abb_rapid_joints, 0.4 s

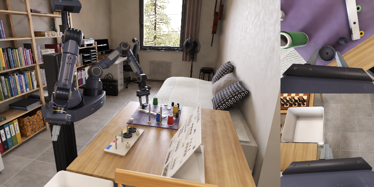R joints -11 27 -76 131 5 -5 26, 227 -542 955, 6 -53 -85, -99 -10 0, 0. L joints 40 44 24 106 -56 31 -17, 454 312 846, 13 -11 -99, -64 -77 0, 57. Torso joints 575. Base. Camera 865 -1249 1465, -26 91 -31, 96 28 0
T_ROB_R: MoveAbsJ [-11.1,26.6,-75.9,131.1,5.2,-4.9,26.1], vmax, fine, tool0;
T_ROB_R: g_MoveTo 0.0;
T_ROB_L: MoveAbsJ [40.2,44.2,24.0,105.9,-55.6,31.4,-17.3], vmax, fine, tool0;
T_ROB_L: g_MoveTo 56.7;
Set_torso [575.2];
Set_base [0.0,0.0,0.0];

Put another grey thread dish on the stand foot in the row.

T_ROB_R: MoveAbsJ [-11.0,26.6,-75.9,131.1,5.2,-4.9,26.0], vmax, fine, tool0;
T_ROB_R: g_MoveTo 0.3;
T_ROB_L: MoveAbsJ [39.8,39.9,26.8,107.2,-51.9,34.7,-18.3], vmax, fine, tool0;
T_ROB_L: g_MoveTo 45.5;
Set_base [0.0,0.1,0.0];
